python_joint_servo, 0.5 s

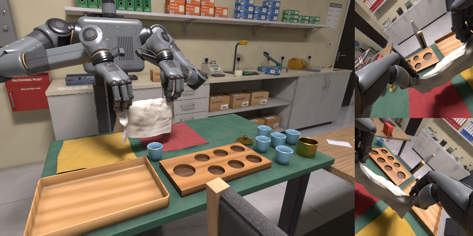R joints 45 52 -51 129 40 -79 59, 520 -49 198, -2 5 -100, 95 31 0, 0, tips 17 42 122, 24 56 124, 6 55 123, -13 53 121. L joints 23 40 -38 139 15 -106 69, 473 126 196, 1 -5 -100, -98 -20 -1, 0, tips 16 -40 124, 24 -53 126, 6 -52 125, -13 -48 121. Torso joints 670. Base. Camera 1167 -159 381, -86 39 -34, 42 91 1
right.servo_j([0.781, 0.913, -0.886, 2.254, 0.697, -1.375, 1.037])
right.gripper.move(0.000)
right.move_thumb(0.017, 0.042, 0.122)
right.move_index(0.024, 0.056, 0.124)
right.move_middle(0.006, 0.055, 0.123)
right.move_ring(-0.013, 0.053, 0.121)
left.servo_j([0.398, 0.694, -0.660, 2.419, 0.261, -1.856, 1.211])
left.gripper.move(0.000)
left.move_thumb(0.016, -0.040, 0.124)
left.move_index(0.024, -0.053, 0.126)
left.move_middle(0.006, -0.052, 0.125)
left.move_ring(-0.013, -0.048, 0.121)
torso.move(0.670)
base.move(0.000, 0.000, 0.000)

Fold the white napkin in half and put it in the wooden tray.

right.servo_j([0.731, 0.985, -0.831, 2.238, 0.694, -1.345, 1.039])
right.move_thumb(0.018, 0.049, 0.119)
right.move_index(0.024, 0.051, 0.122)
right.move_middle(0.006, 0.054, 0.123)
left.servo_j([0.515, 0.624, -0.717, 2.282, 0.277, -1.785, 1.169])
left.move_thumb(0.019, -0.057, 0.118)
left.move_index(0.023, -0.042, 0.122)
left.move_middle(0.006, -0.048, 0.123)
